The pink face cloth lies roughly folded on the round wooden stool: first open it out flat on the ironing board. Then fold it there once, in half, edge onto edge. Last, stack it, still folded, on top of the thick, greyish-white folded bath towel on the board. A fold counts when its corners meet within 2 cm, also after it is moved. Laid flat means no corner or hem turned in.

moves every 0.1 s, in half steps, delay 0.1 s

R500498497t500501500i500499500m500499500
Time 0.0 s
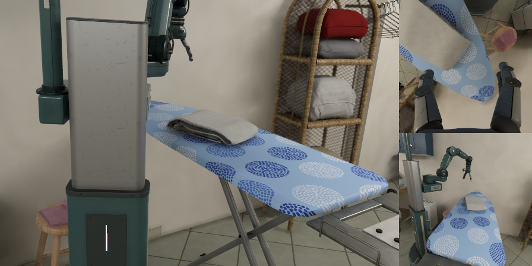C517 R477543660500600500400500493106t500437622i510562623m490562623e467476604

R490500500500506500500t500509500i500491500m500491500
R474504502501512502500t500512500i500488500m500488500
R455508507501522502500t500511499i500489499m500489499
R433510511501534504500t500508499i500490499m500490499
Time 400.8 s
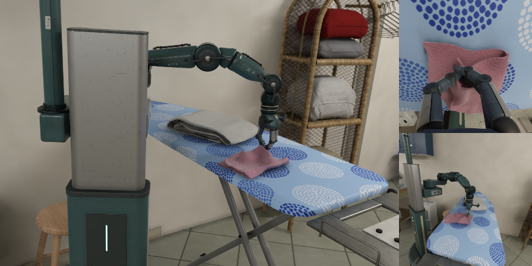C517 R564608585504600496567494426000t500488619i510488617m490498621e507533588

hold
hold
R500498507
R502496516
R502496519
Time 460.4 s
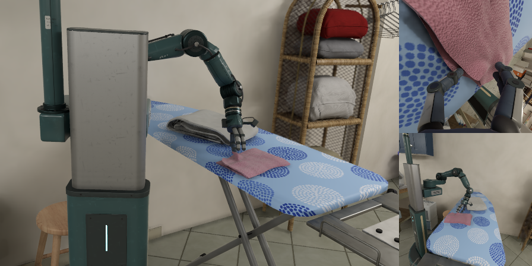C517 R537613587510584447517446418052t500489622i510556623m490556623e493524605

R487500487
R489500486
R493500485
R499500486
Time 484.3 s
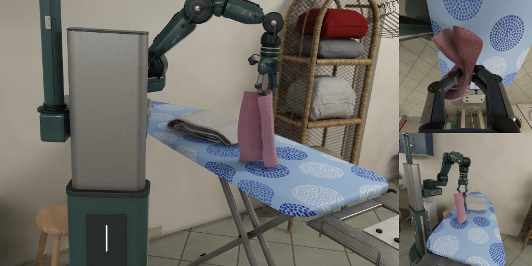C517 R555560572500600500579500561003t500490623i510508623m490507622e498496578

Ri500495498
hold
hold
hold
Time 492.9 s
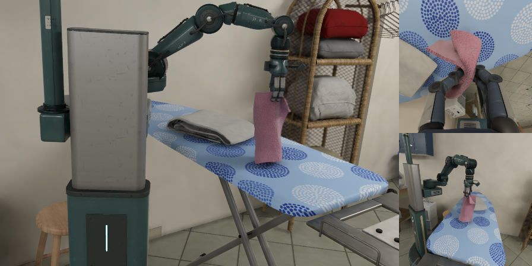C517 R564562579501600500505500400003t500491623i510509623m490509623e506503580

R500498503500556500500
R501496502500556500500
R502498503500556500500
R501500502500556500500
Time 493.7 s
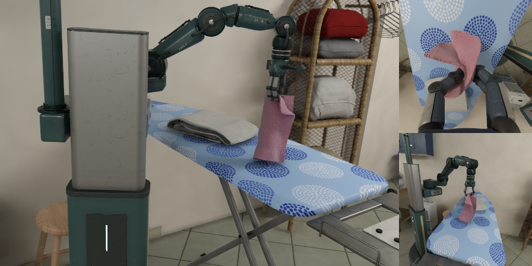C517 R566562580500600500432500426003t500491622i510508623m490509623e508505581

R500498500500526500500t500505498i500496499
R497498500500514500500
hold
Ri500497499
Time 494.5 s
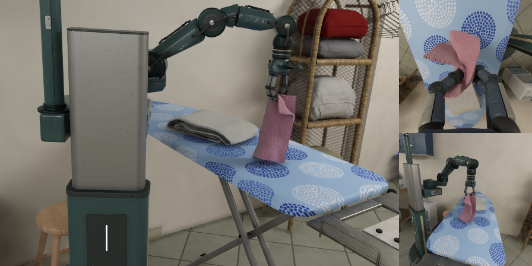C517 R566561580500600500421500439003t500491623i510508623m490509623e508505581

Ri500498499
Rt500502499
hold
hold
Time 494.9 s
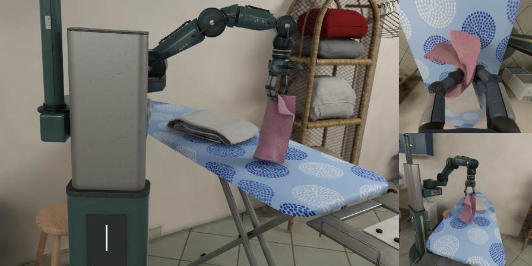C517 R566561580500600500421500439003t500491623i510508623m490509623e508505581

hold
hold
hold
hold
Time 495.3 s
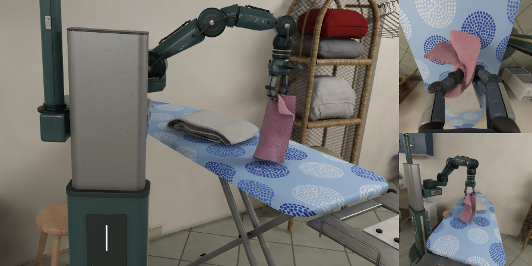C517 R566561580500600500421500439003t500491622i510508623m490509623e508505581

hold
hold
hold
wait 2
R496514498
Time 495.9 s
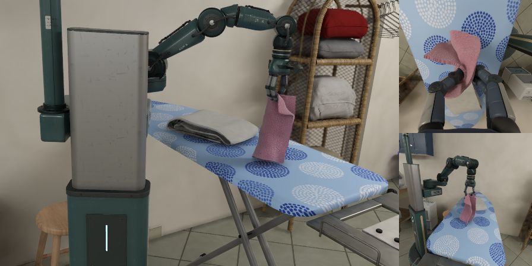C517 R566561580500600500421500439003t500491622i510508623m490509623e508505581

R492530496
R491542495
R488546491
R483544488500500497500e488510501
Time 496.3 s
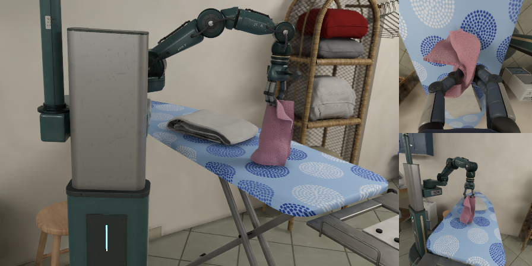C517 R565569579500600500421500439003t500491622i510508623m490509623e507507581

R477542483502500496500
R470538480504500495500
R467532477504500495500t500503499
R468532474504500495500
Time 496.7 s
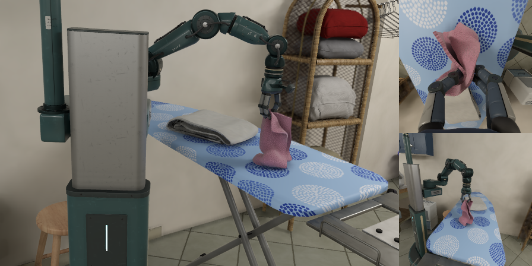C517 R560577576502600502421503439003t500491623i510508623m490509623e503507581

R466532473504500495500
R466532473504500495500
R468530474504500495500
R469528476507500492500
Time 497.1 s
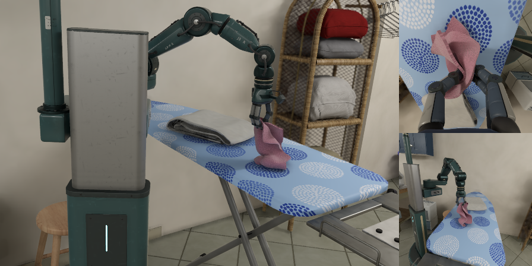C517 R553586570507600505421508439003t500490623i510508623m490509623e497505577

R470528478509500488500
R471528479510500487500
R473528478512500486500
R473528478512500486500
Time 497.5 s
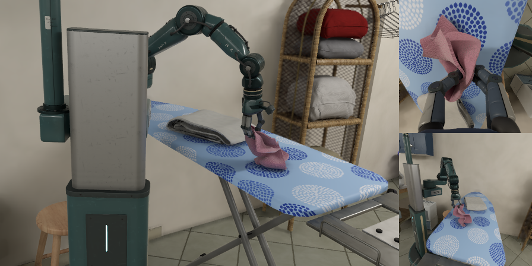C517 R547591566514598511422518439003t500490623i510508623m490508623e493505574

R473526478510500487500
R473526478509500485500
R471528479511500484500
R471530479512500486500
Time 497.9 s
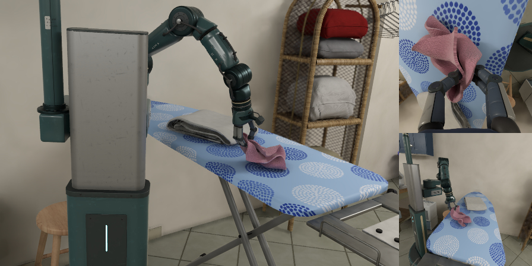C517 R542598561525595519425531442003t500490623i510508623m490508623e488506569

R473528478512500486500
R474528480512500486500
R474528480511498484500
R477526480509498485500
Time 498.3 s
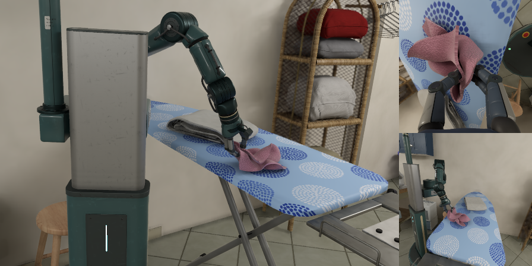C517 R536605556536589528430546446003t500490623i510508623m490508623e482512560

R479522483507500490500e494518472
R488512491505500494500e499506483
Re501500494
hold
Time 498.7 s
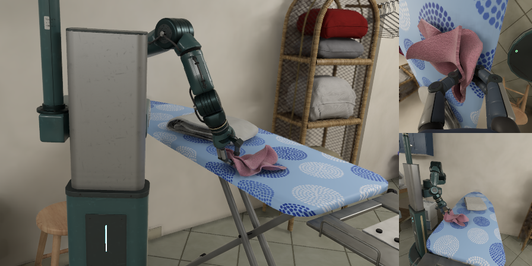C517 R532608553543584532434554448003t500490623i510508623m490508623e481515556

R498500501
hold
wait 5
Rt500501499i500501500m500501500
Rt500492500i500509501m500509501
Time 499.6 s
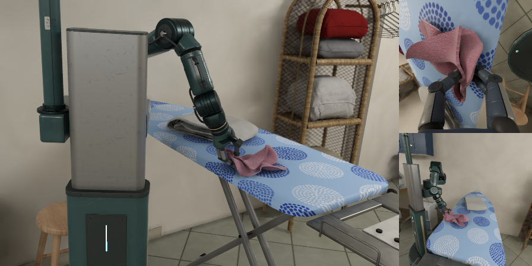C517 R532609553542585532434553448004t500490623i510508623m490508623e481515556

Rt500484500i500517501m500517501
Rt500483499i500518500m500518500
Rt500488499
hold
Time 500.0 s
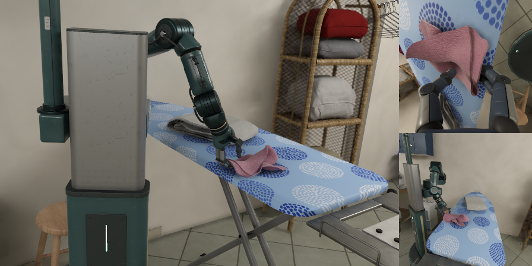C517 R532609553542585532434553448037t500473622i510525623m490525624e481515556

hold
hold
R500502500498500501500
R500504500498500504500
R497506500496500505500
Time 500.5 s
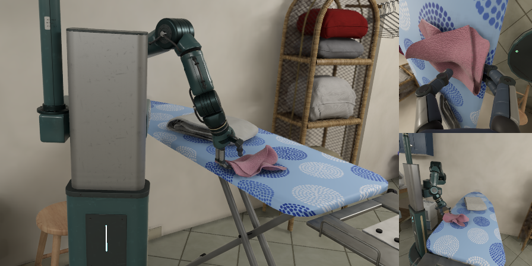C517 R532609553542585532433553447042t500471622i510528623m490528623e482515557

R496506498496500505500e510492500
R492506496495500506500e512494499
R491508495495500506500e507496500
R487508493495500506500e506494498
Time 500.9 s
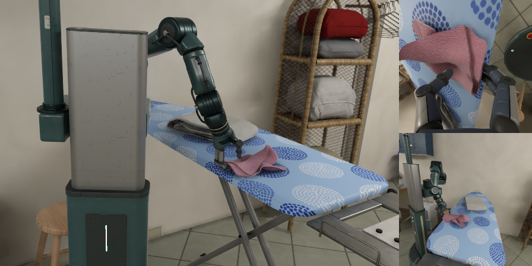C517 R531611552538588529431548446042t500471622i510528623m490528623e484514556

R483506488495500506500e504494495
R479504486495500506500e502492493
R479504486495500506500e502492493
R480504487496500505500e501494492
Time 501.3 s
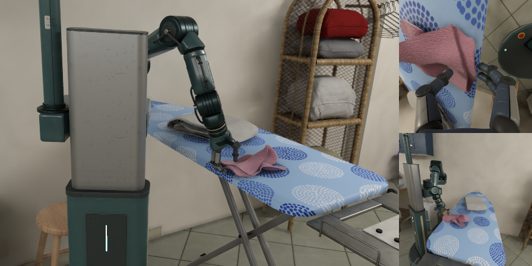C517 R527612549533591526429542444042t500471622i510528623m490528623e484512555

R480504487496500505500e500494493
R479504486495500506500e501494494
R479502486495500506500
R481492489495500506500
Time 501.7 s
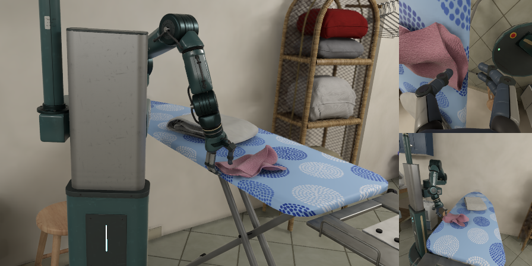C517 R523613546529593523427537443042t500471622i510528623m490528623e484511554

R487476493493500508500
R492460496492500509500
R497446500491500512500
R504440502491500512500
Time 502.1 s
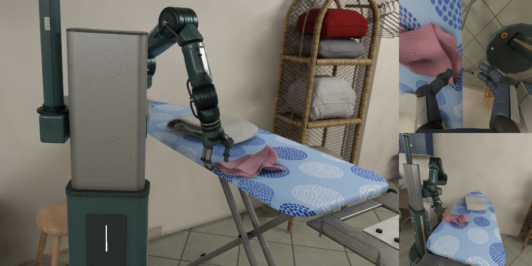C517 R520608545525595518425531441042t500471622i510528623m490528623e484506556

R509438505491500512500
R525444516490500513500
R548454526490500513500
R564460531491500512500
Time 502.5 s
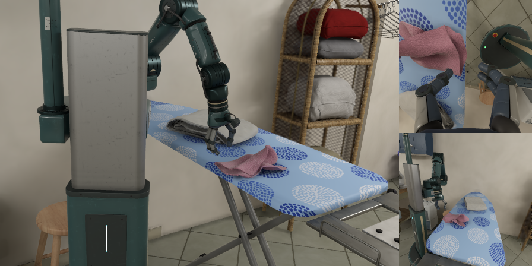C517 R524594547515598510423518439042t500471622i510528623m490528623e485496565

R568462533491500512500
R566462533491500512500
R563464532491502512500
R552470528493502510500
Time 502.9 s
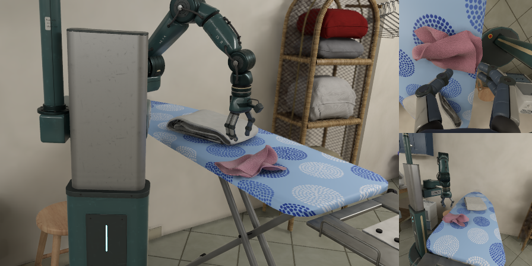C517 R539585554505600503422506438042t500471622i510528623m490528623e493497570

R539478521495500506500
R521486511
R506494505500500500500
hold
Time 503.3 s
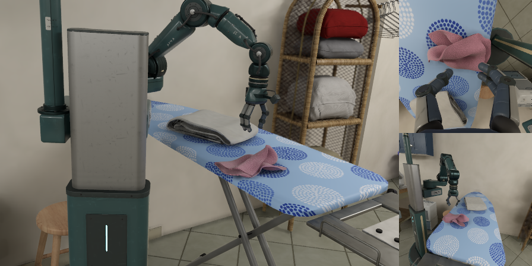C517 R547581557500600500421500438042t500471622i510528623m490528623e497498572

hold
R503500500503492500500t500496500i500504500m500504500
R506502501504482502500
R511504501504468502500
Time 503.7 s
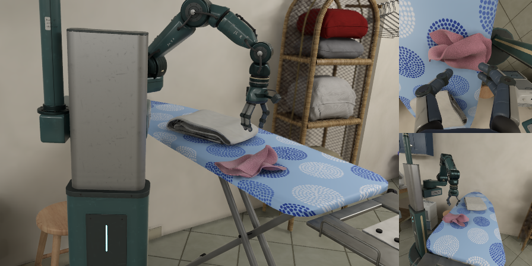C517 R547581557500600501424501435045t500469622i510529623m490530623e498499571

R518506504507456502500
R524508504511448504500
R526508505512442503500
R528508504512440503500
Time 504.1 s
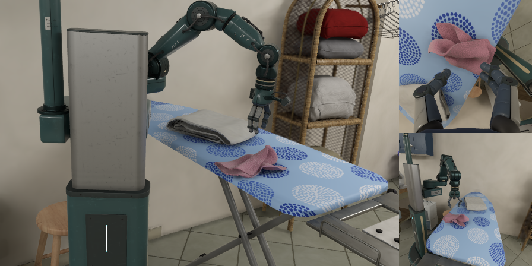C517 R552583558496600506451504413049t500467622i510532623m490532623e505503568

R526508505514440502500
R525510503513438500500
R526510505514438499500
R526508505517440499500
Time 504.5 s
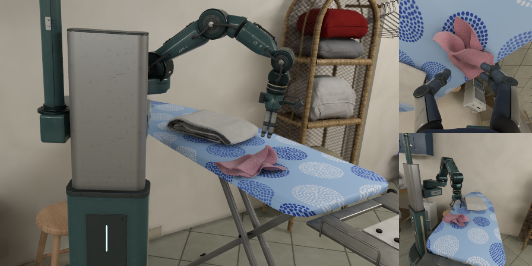C517 R558585559490599512490511401050t500467622i510532623m490532623e511507566

R526508505516440498500
R526508505518440497500
R526508505519442495500
R526510505521442494500
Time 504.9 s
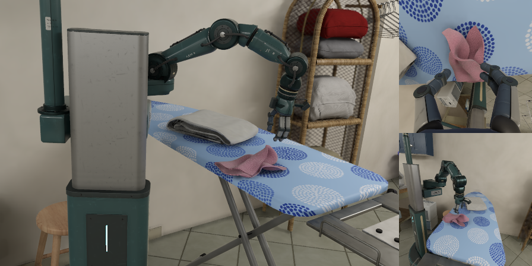C517 R565587560483597519540525412050t500467622i510532623m490532623e521516560

R526510505520442493500
R524508504518448494500
R519506505516454495500
R514504505512466496500
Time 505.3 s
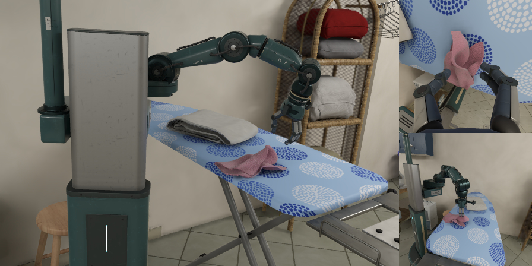C517 R571589561478594525573533440050t500467622i510532623m490532623e528525556

R508502504508478497500
R502502503504490499500
R498500501502498499500
hold
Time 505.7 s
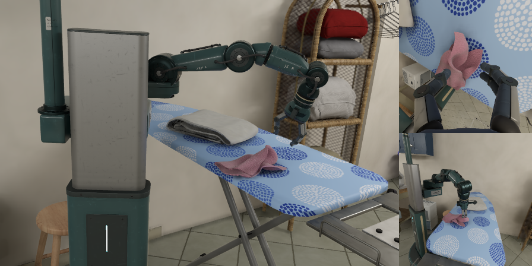C517 R573590562476593527581535453050t500467622i510532623m490532623e530528555

R496498501500500500500
hold
R497500502
hold
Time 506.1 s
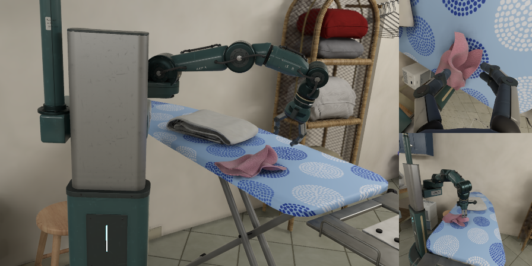C517 R573590562476593527581535453050t500467622i510532623m490532623e530528554

hold
R495498504
hold
hold
hold
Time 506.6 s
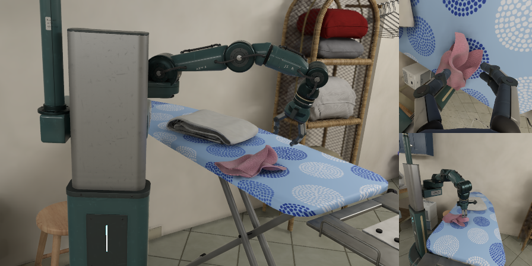C517 R573590562476593527581535453050t500467622i510532623m490532623e530528555

R486504511492500493500
R473510521483500488500
R460516533475500481500
R454522535473498478500
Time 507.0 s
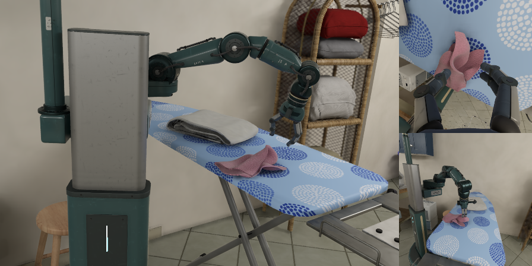C517 R568592565484597516583522450050t500467622i510532623m490532623e523518564

R460524526477498483500
R472528516483500488500
R486532508491500492500
R491532505
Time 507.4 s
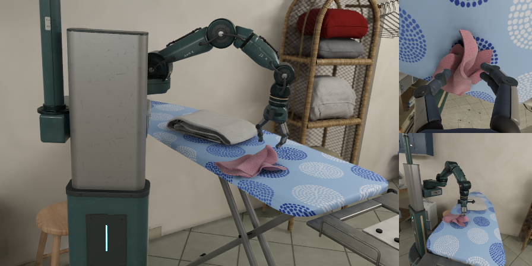C517 R562599570494600504585507448050t500467622i510532623m490532623e516513573

R492530503499500498500
R492526503498500497500e497516510
R494516502
hold
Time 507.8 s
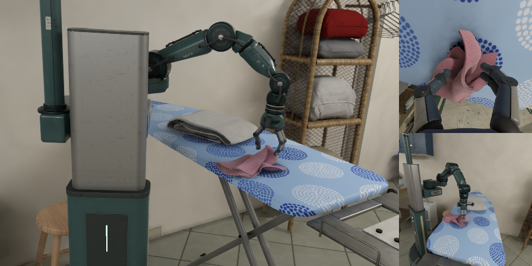C517 R561604570496600502585505448050t500467622i510532623m490532623e516516574

hold
hold
hold
hold
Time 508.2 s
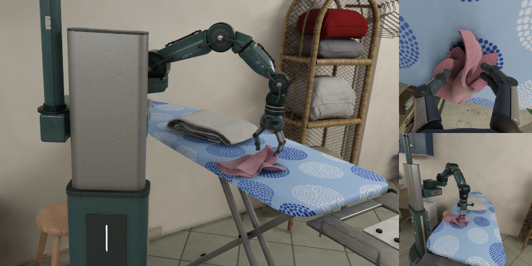C517 R561605570496600502585505448050t500467622i510532623m490532623e516516574

R499498498
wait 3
Rt500505500i500495500m500495500
hold
Rt500505500i500495500m500495500
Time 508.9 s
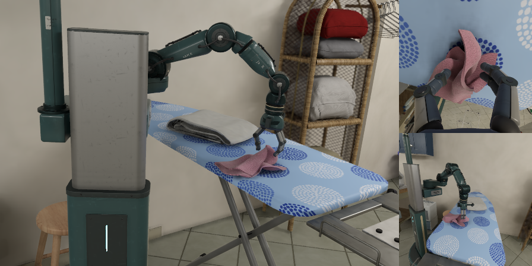C517 R562604570496600502585505448046t500469622i510530623m490530623e516516574

Rt500505500i500495500m500495500
Rt500505500i500495500m500495500
Rt500505500i500495500m500495500
Rt500505500i500495500m500495500
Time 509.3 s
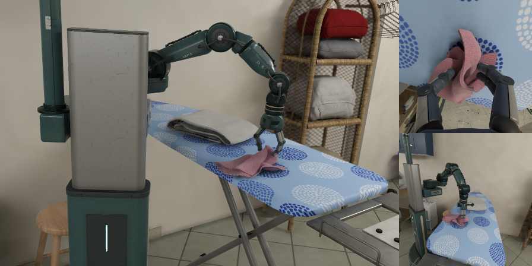C517 R562604570496600502585505448034t500475622i510524623m490524623e516516574

Rt500505500i500495500m500495500
Rt500505500i500495500m500495500
Rt500505500i500495500m500495500
Rt500505500i500495500m500495500
